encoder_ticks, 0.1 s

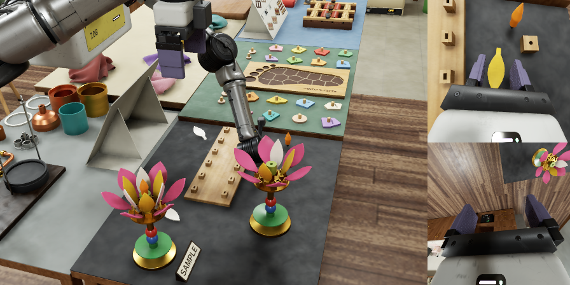R joints 111 64 -86 101 104 -110 40, 469 -389 650, 0 0 -100, 0 100 0, 94. L joints 48 8 -111 46 35 -91 -30, 488 227 38, 13 81 -58, 99 -16 0, 47. Torso joints 554. Base. Camera 761 -1086 975, -28 78 -55, 95 31 -5
3312,2780,1067,3199,3232,792,2500,94,2597,2134,790,2576,2449,1018,1712,47,554,0,0,2048

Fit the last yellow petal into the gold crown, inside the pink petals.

3312,2780,1067,3199,3232,793,2500,94,2580,2111,791,2519,2445,1047,1700,47,554,0,0,2048
